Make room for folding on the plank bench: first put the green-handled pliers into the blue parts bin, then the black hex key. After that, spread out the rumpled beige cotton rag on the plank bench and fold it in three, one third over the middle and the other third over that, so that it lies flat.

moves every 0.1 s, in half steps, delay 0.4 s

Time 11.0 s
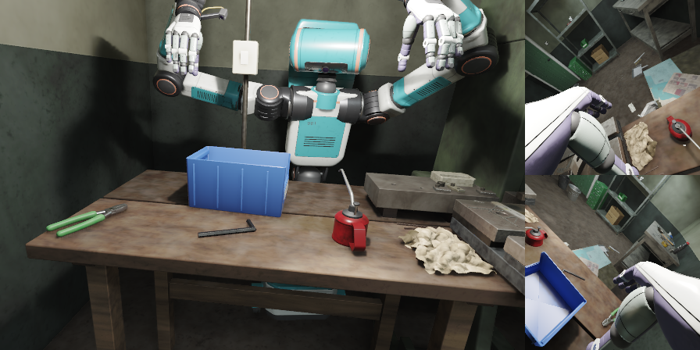C517 R453500450500600500507500400093t515490622i521603619m504605623r487605619l472601598e418506527 L573492410500600500493500600093t515510622i521397619m504395623r487394619l472398598e638478471

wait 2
Ri501500500r500493502l500498501
Ri502500500m501500500r500464501l501481507
Rm502500500r501442485l504457503
Rm502500500r503439464l509440482
Ri501500500r504461462l509451468
Rr503484472l507474470
Rr501497489l503492483
Rr500499495
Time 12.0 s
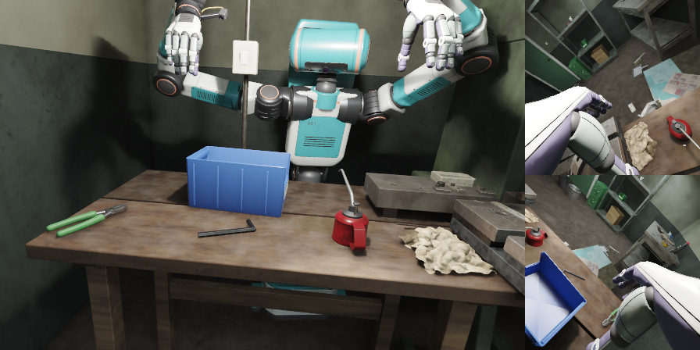C517 R453500450500600500507500400093t515490622i523603619m505605623r487571621l473582605e418506527 L573492410500600500493500600093t515510622i521397619m504395623r487394619l472398598e638478471

R497504497500498500500t500504500i500497501m500496500r500499497
R491510492500494500500t500507500i500494502m500493500r500499497e499508499
R481522482499486501500t500510500i500491503m500490500e497512506
R471534473497480503500t500511500i500492502m500489500e498514511 L500498503
